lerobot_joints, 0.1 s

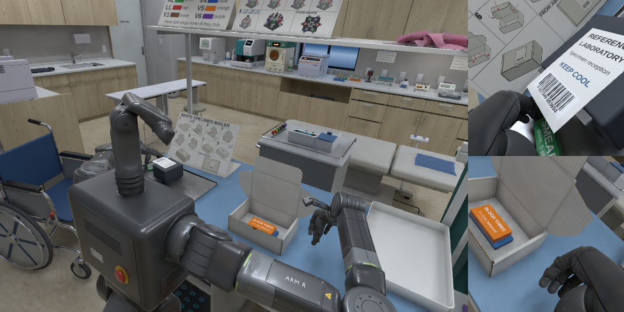R joints 54 84 -45 109 98 -66 1, 409 -362 151, -15 12 -98, 90 42 -9, 34, tips 15 22 124, 21 71 125, 4 71 125, -12 72 122, -27 74 109. L joints 74 51 -71 17 119 -62 -63, 562 595 19, 1 -8 -100, -96 28 -4, 96, tips 15 10 124, 21 -104 125, 4 -104 125, -13 -105 122, -28 -103 103. Torso joints 305. Base. Camera -328 -502 788, 75 48 -45, 56 -83 4
{"right_j1.pos": 54.1, "right_j2.pos": 83.7, "right_j3.pos": -44.9, "right_j4.pos": 109.4, "right_j5.pos": 98.0, "right_j6.pos": -66.3, "right_j7.pos": 1.4, "right_grip.pos": 35, "right_thumb_x.pos": 15.2, "right_thumb_y.pos": 22.3, "right_thumb_z.pos": 124.3, "right_index_x.pos": 20.9, "right_index_y.pos": 71.0, "right_index_z.pos": 125.3, "right_middle_x.pos": 4.1, "right_middle_y.pos": 71.2, "right_middle_z.pos": 125.4, "right_ring_x.pos": -12.4, "right_ring_y.pos": 72.0, "right_ring_z.pos": 121.9, "right_little_x.pos": -27.0, "right_little_y.pos": 74.0, "right_little_z.pos": 109.3, "left_j1.pos": 73.5, "left_j2.pos": 50.9, "left_j3.pos": -70.6, "left_j4.pos": 16.9, "left_j5.pos": 118.6, "left_j6.pos": -62.0, "left_j7.pos": -62.8, "left_grip.pos": 100, "left_thumb_x.pos": 14.6, "left_thumb_y.pos": 9.9, "left_thumb_z.pos": 123.6, "left_index_x.pos": 21.2, "left_index_y.pos": -104.0, "left_index_z.pos": 124.8, "left_middle_x.pos": 3.8, "left_middle_y.pos": -104.2, "left_middle_z.pos": 125.0, "left_ring_x.pos": -12.6, "left_ring_y.pos": -104.7, "left_ring_z.pos": 121.9, "left_little_x.pos": -27.7, "left_little_y.pos": -102.9, "left_little_z.pos": 103.1, "t1.pos": 305.4, "forward.pos": 0.0, "left.pos": 0.0, "turn_left.pos": 0.0}

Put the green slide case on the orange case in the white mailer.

{"right_j1.pos": 54.1, "right_j2.pos": 83.7, "right_j3.pos": -44.9, "right_j4.pos": 109.4, "right_j5.pos": 98.0, "right_j6.pos": -66.3, "right_j7.pos": 1.5, "right_grip.pos": 35, "right_thumb_x.pos": 15.0, "right_thumb_y.pos": 22.1, "right_thumb_z.pos": 124.2, "right_index_x.pos": 21.4, "right_index_y.pos": 70.2, "right_index_z.pos": 125.3, "right_middle_x.pos": 4.1, "right_middle_y.pos": 71.1, "right_middle_z.pos": 126.1, "right_ring_x.pos": -12.4, "right_ring_y.pos": 72.2, "right_ring_z.pos": 121.2, "right_little_x.pos": -27.1, "right_little_y.pos": 74.3, "right_little_z.pos": 109.3, "left_j1.pos": 73.6, "left_j2.pos": 50.9, "left_j3.pos": -70.6, "left_j4.pos": 16.9, "left_j5.pos": 118.6, "left_j6.pos": -62.1, "left_j7.pos": -62.8, "left_grip.pos": 86, "left_thumb_x.pos": 14.6, "left_thumb_y.pos": -1.1, "left_thumb_z.pos": 124.6, "left_index_x.pos": 21.2, "left_index_y.pos": -94.0, "left_index_z.pos": 125.8, "left_middle_x.pos": 3.8, "left_middle_y.pos": -95.2, "left_middle_z.pos": 126.0, "left_ring_x.pos": -12.6, "left_ring_y.pos": -96.7, "left_ring_z.pos": 121.8, "left_little_x.pos": -27.7, "left_little_y.pos": -96.9, "left_little_z.pos": 106.1, "t1.pos": 305.4, "forward.pos": 0.1, "left.pos": 0.1, "turn_left.pos": 0.0}
